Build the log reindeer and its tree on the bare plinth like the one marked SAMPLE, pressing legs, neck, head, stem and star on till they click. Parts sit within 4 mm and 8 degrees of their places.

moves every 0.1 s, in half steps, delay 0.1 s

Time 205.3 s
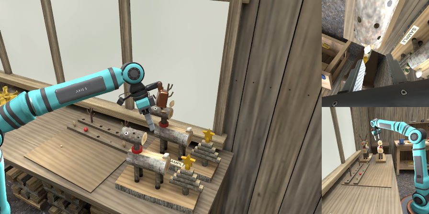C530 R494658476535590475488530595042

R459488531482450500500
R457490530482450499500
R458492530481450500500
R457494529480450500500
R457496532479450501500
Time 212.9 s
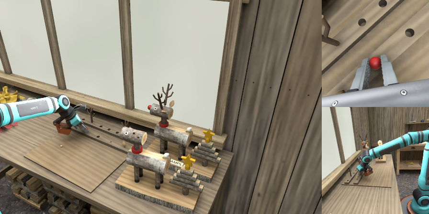C530 R400725566544587524548500412022

R522440469500508487500
R539436446500516475500
R552434428502520467500
R562436417501524458500
R563436413501526456500
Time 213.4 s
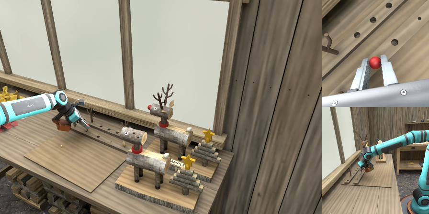C530 R404715560553582521543496410022

R564438412503528453500
R562438412503528454500
R561440413502526452500
R560440415501526452500
R558440416501524453500
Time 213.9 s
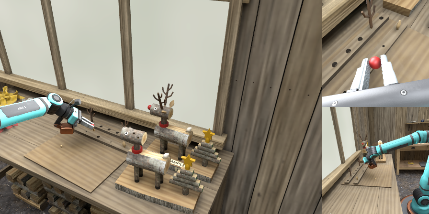C530 R417704544577563511524488404022

R556442416501524453500
R557440412502524452500
R558440410502524452500
R558440411502524452500
R558442408502524452500
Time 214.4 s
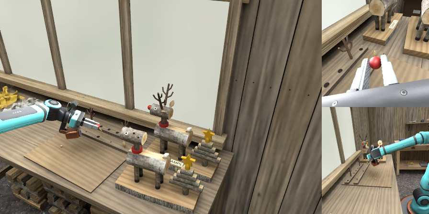C530 R429692526594534497502484401022

R558440406504524452500
R558438404504524452500
R559436401504524452500
R561434398502524451500
R563434395502526451500
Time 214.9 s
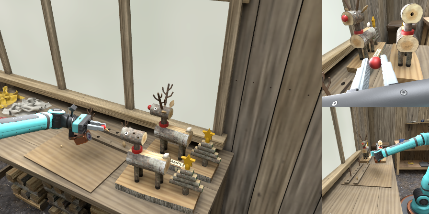C530 R439682510598507484485488402022

R563432392501526453500
R562432395502524454500
R558436401501522460500
R550448419501518468500
R539462440498514477500
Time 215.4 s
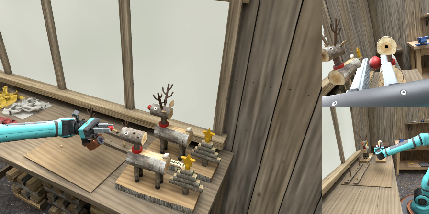C530 R451670491593479469467497405022

R525478463
hold
hold
hold
hold
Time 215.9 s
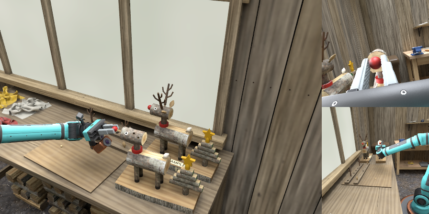C530 R457665483588469464462500408022

hold
R501498497500504496500
R503498497501506491500
R507498495500510489500
R507500495499510487500
R508500494
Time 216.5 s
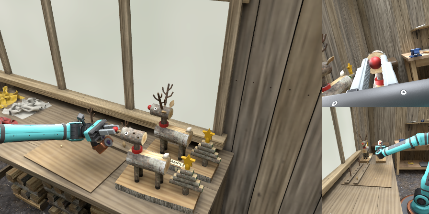C530 R458665483585465460458501409022

R508500494
R510500493
R510500493
R512500492
R512500492
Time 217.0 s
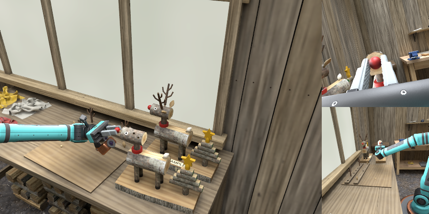C530 R459665482583463459457502410022

R512500492
R510502493
R511500495
R511500495
hold
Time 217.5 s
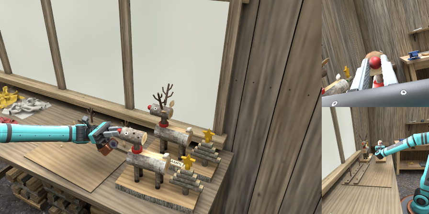C530 R462666481583463459457502410022

hold
hold
R500498496500502500518
hold
hold
R499498498500500500500
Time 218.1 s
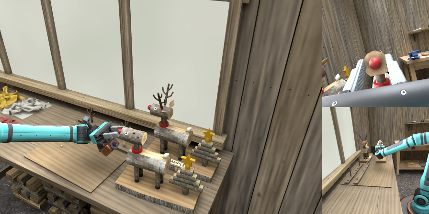C530 R463666481583463459456502410040

R497498499
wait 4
R497498499
hold
hold
R481504507
R467512514502500499500
R452524524510500497500
R447532528519500493500
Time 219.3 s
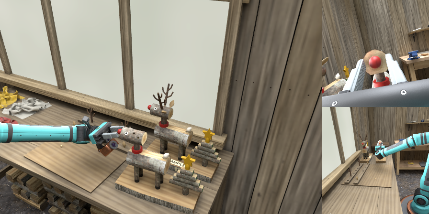C530 R461667481583463458456502410040

R453538527532502489500
R463540525542504486497
R473540522548508483500
R479538517549510482500
R483536515549512482500
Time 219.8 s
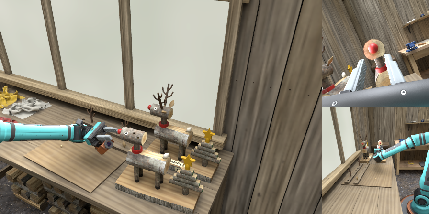C530 R453674486580467451456523413037

R482534514550514483500
R484532513549516482500
R485532514550518482500
R485530514549520484500
R485530513548522482500
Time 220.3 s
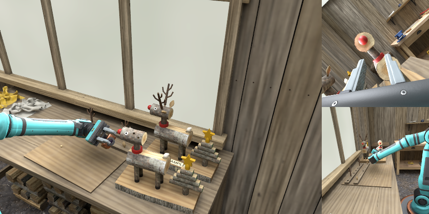C530 R450681490572477434453554430037

R485528511547524483500
R486528511546526484500
R485528510545528484500
R486526511545528483500
R485526511544528483500
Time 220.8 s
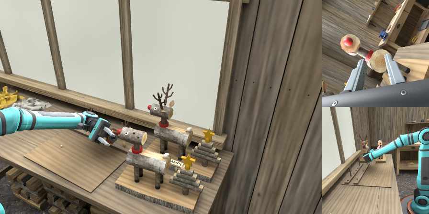C530 R448687492559493419452577458037

R486524512543530482500
R487522511544530482500
R488522512542532482500
R488522511542532483500
R487522512540532482500
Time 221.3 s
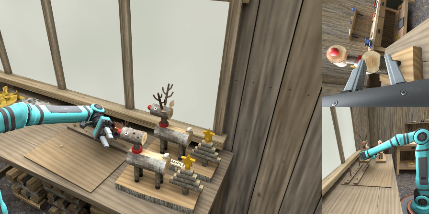C530 R446692494543512410457590491037

R487522511541532482500
R487522512540534481500
R489520512540534480500
R489520513539534480500
R490518513537534479500
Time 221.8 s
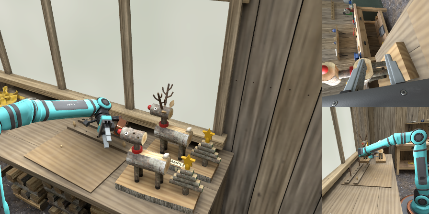C530 R443697497526532409470592524037

R491518513536536478500
R491518513536536478500
R492518514536536479500
R491516516536536477500
R491516515534536478500
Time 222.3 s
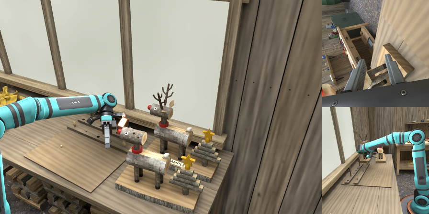C530 R442701500511551415491586550037

R493516516534538478500
R492516514533538477500
R494514515534538478500
R493514516532538478500
R494514516531540477500
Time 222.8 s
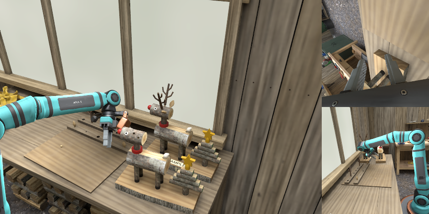C530 R441704503500568427518572567037

R495514516531540479500
R496514517532540478500
R497512517532540478500
R498512517531540478500
R499510517532540480500
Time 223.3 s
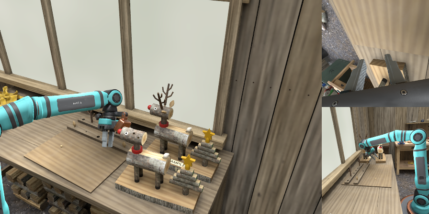C530 R440707506494582443545553572037

R498510518533540481500
R500510516534540481500
R500510516534540481500
R500510517534540481500
R502508518533540482500
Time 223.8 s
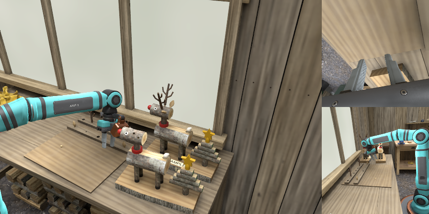C530 R441710509493594466571529564037

R503508518534540482500
R504508518535540484500
R503506517535540485500
R504506517536540487500
R505506516537540487500
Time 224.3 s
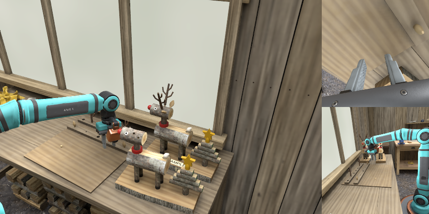C530 R441712513497599487587509549037

R505504518538540487500
R505504518538538488500
R506504517538538489500
R507502517539538489500
R508502517538538489500
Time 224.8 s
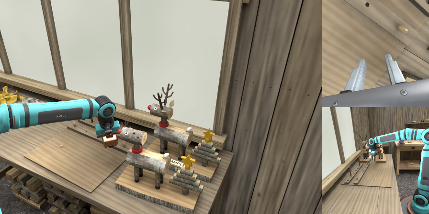C530 R443714517506599513597492522037

R509502516538538491500
R510502516540538491500
R511502515541538493500
R512500512542536495500
R512500514542536495500
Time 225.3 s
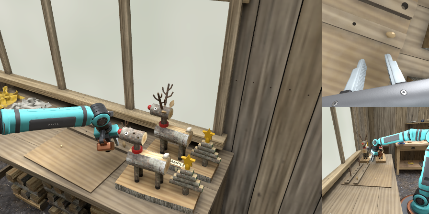C530 R445715520516593533599484497037

R515502513542536496500
R516500514542536498500
R519500512542536497500
R520502511543534499500
R521502512542532501500
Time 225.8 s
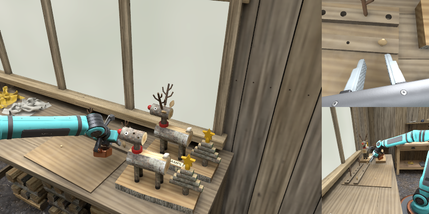C530 R448715522528581552594487470037

R521502509539530502500
R520502506533526501500
R516500506525520501500
R510500501516512500500
hold
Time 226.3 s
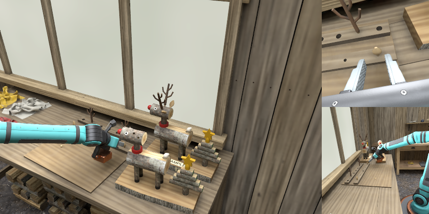C530 R452716524538567564587498450037

R502498499504502500500
hold
hold
hold
R502506508500502500500
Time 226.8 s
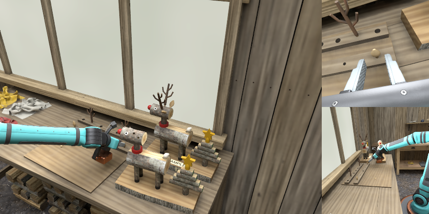C530 R453716525540564566585500448037

R509516518500504500500
R516526530
R519532535500504500500
R520530532
R517526527
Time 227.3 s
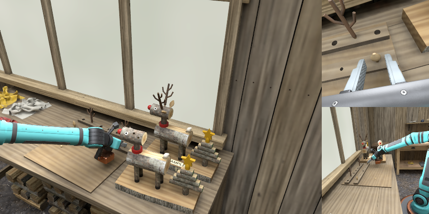C530 R456721530541564565584500446037

hold
R504508509
hold
hold
hold
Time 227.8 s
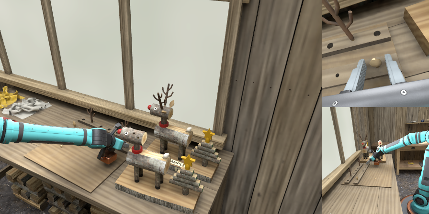C530 R457723532541564565584500446037

R497498499500500500463
hold
hold
R499496498
hold
hold
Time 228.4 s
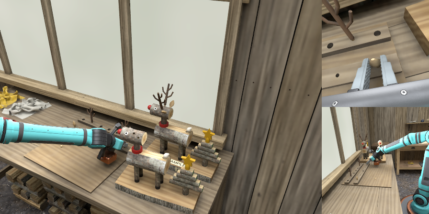C530 R457723532541564565584500446020

hold
R499482498
R498464501
R502442506496500500500
R505426511491500504500
